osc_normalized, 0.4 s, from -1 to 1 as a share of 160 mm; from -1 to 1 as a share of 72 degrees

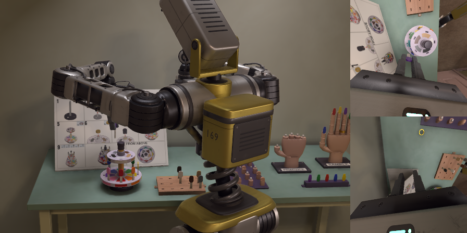R 500 -260 232, 0 0 -100, -98 20 0, 24. L 492 73 212, -13 -11 -98, -63 77 -1, 16. Base. Camera -931 851 774, 76 -57 -31, -59 -81 3

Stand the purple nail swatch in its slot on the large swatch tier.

[0.000, 0.000, 0.000, 0.000, 0.000, 0.000, 0.57, -0.168, 0.336, -0.260, 0.003, 0.001, 0.227, 0.75, 0.000, 0.000, 0.000]
